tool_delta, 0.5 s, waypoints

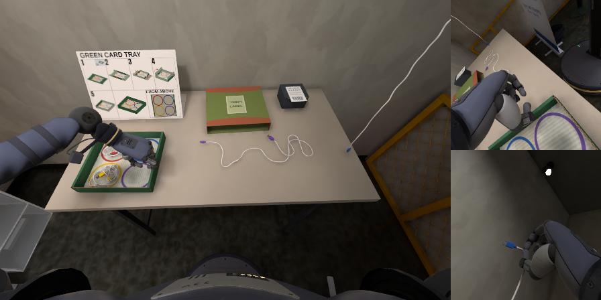R 468 -261 458, 18 24 95, 4 -97 24, 0, tips 17 39 107, 19 51 108, 7 45 65, -10 42 57, -22 41 52. L -272 552 323, 0 100 0, -99 0 15, 6, tips 18 -32 106, 18 -63 108, 6 -44 74, -10 -40 66, -22 -39 59. Base. Head 0 54. Camera 1460, 0 81 58, 100 0 0

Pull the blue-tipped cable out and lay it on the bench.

R495464478509504499500t501505497i501495497m500500500r500499500l501499501 L500500500500500500499t500500500i500500500m500500499r500500500l500500500 B500500500
